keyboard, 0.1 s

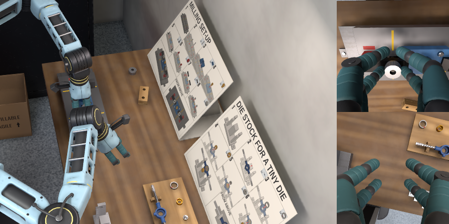R -36 1351 973, 37 90 21, 50 0 -87, 38, tips 19 -27 131, 19 27 131, -19 27 131, -19 -27 131. L -170 1442 1209, 0 100 0, -26 0 96, 8, tips 19 12 131, 19 -12 131, -19 -20 134, -19 20 134. Base. Camera 2387, 7 76 64, 100 -8 0

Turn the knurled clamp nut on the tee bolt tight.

L> w1 e4 middle 0 2 -1 ring 0 -1 -1
